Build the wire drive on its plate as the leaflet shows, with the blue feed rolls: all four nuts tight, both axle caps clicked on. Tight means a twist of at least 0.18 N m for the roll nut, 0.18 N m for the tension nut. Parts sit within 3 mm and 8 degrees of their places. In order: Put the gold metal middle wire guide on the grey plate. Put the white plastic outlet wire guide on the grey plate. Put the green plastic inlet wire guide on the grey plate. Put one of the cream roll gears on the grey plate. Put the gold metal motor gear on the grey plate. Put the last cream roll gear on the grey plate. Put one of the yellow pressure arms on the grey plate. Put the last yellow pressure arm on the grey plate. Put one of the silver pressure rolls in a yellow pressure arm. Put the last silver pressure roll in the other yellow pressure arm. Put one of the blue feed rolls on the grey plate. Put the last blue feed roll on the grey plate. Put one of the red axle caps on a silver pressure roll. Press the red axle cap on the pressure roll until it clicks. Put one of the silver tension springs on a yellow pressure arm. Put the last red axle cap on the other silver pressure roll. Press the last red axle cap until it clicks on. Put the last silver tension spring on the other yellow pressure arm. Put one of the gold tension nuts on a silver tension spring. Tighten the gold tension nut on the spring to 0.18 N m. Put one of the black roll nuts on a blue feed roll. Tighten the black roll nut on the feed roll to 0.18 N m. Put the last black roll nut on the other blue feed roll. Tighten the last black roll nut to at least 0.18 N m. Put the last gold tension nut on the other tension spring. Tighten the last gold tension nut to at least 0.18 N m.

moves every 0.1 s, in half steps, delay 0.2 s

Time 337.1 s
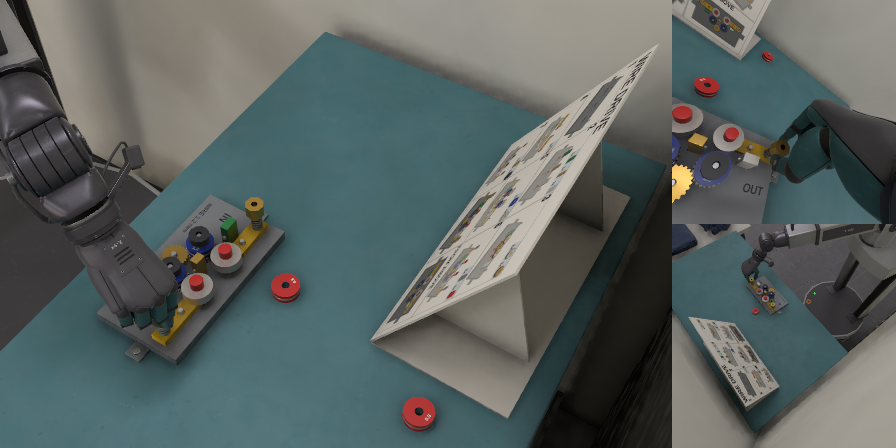C551 R446705379500600502550501413003t515530622i515564622m507532571r492529566l483531557e413652419

R502498501498604503500
R500498500498604503500
R500498500498604503500
R500498500500604504500
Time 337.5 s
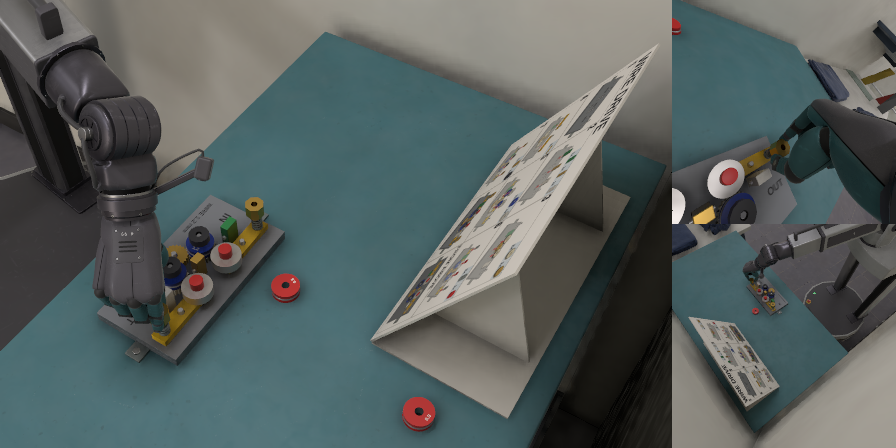C551 R446705379502600501477501403003t515530622i515564622m507532571r492528565l483531557e429652425

R502498501500578504500
R502498501501538503500
hold
hold
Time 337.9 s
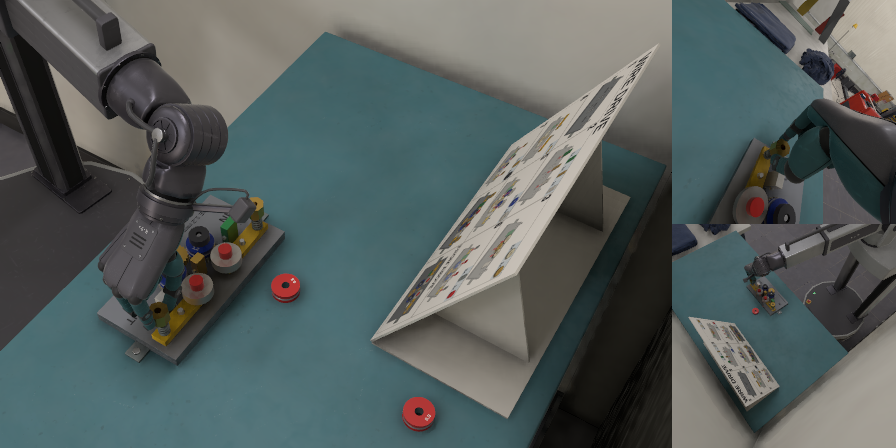C551 R446705379501600500437500422003t515530622i515564622m507532571r492528565l483531557e443653421

R500496500t502513496i502488497m500500499
R500496500502496501500t500504499i500496499r500500499
R500496500500478500500t500499500i500501500m500500501r500500499
R500496500500456500500m500500501r499500500
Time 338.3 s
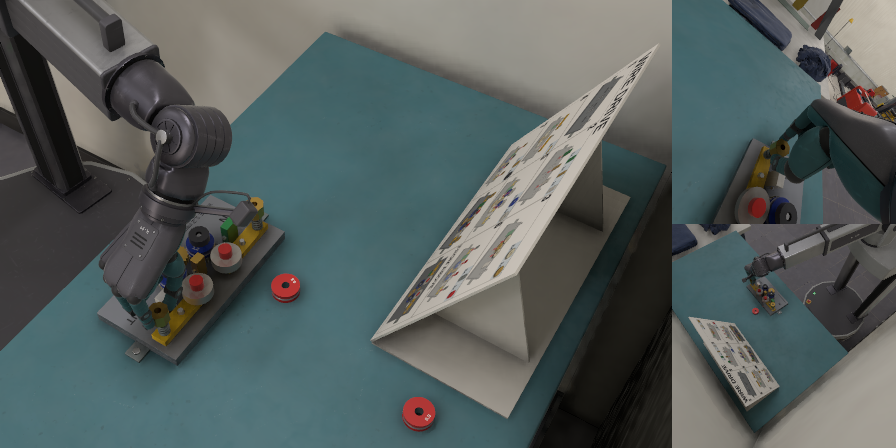C551 R446705379501600500439501421004t515530622i515565623m507532570r492528565l483531557e443653421

R500498500500428500500t500499500r499500500
R501500498500404500500t500499500i499500500r500500499
R498500499500394500500t500496500i500502500r500500499
R498500499498392499500t500495499i500503500
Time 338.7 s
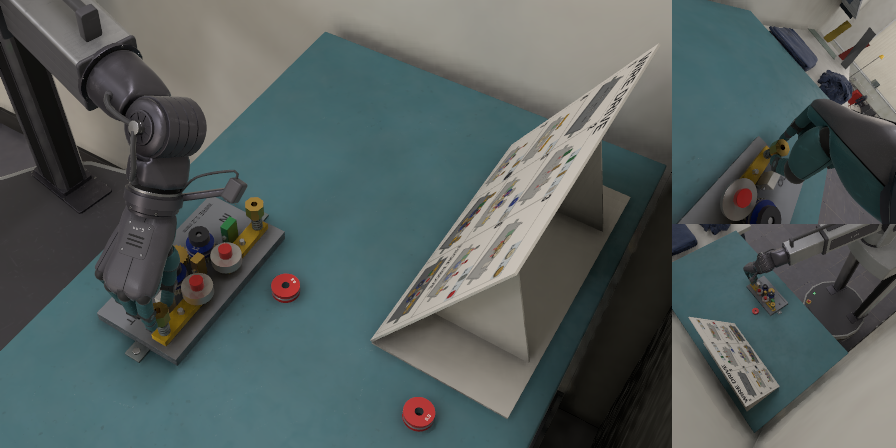C551 R446705379500600501481501402006t515528622i515567623m507532571r492528565l483531557e431652425

R498498499499392497500t500496500i500503500
R498498499499392497500t500499500m500500502r500500502l500500502
R499500497499394497500i500501500m500500506r500500505l499501505
R498500495501394498500m499502511r500502509l500500506
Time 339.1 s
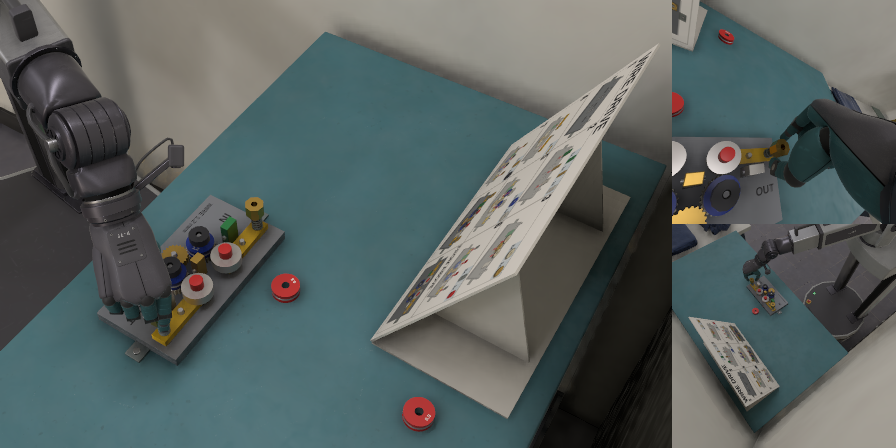C551 R446704380498600500556501417012t515524622i515570623m507532572r492528566l483531557e414652421

R500500496502392497500l500501509
R501500498502390497500m500502506r499502507
R501500498503390499500m500501503l500501506
R501500498503390499500m500501503r499501503l500501502
